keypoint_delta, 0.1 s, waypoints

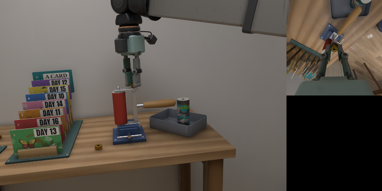R -39 123 696, 0 100 0, 73 0 -69, 20. Camera 299, -1 24 97, 100 6 0

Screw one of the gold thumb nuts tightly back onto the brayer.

R501501500530500493470500507
